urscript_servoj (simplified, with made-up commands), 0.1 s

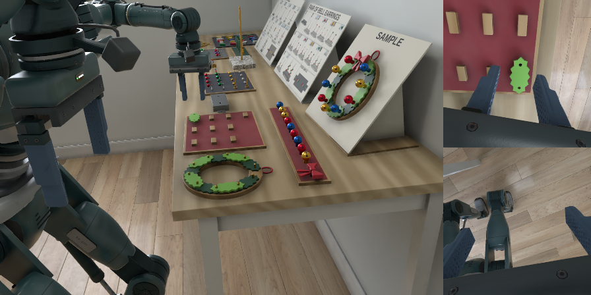R joints 115 79 -88 136 -67 105 -120, 281 -289 1044, 0 0 -100, 0 -100 0, 110. L joints 99 101 -104 132 85 -87 -60, 278 398 899, 0 0 -100, -100 2 0, 42. Torso joints 359. Base. Camera 503 -670 1253, -13 89 -43, 99 11 -7
right: servoj([2.0069, 1.3789, -1.5332, 2.3720, -1.1680, 1.8267, -2.0935])
right: rq_move(0)
left: servoj([1.7261, 1.7600, -1.8150, 2.3019, 1.4873, -1.5197, -1.0439])
left: rq_move(159)
set_torso([0.359])
set_base([0.000, 0.000, 0.0000])

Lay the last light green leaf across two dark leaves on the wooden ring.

right: servoj([2.0043, 1.3794, -1.5353, 2.3732, -1.1722, 1.8244, -2.0944])
left: servoj([1.7507, 1.8349, -1.9060, 2.2541, 1.4304, -1.4761, -1.0340])
set_torso([0.361])
set_base([0.000, 0.000, 0.0002])
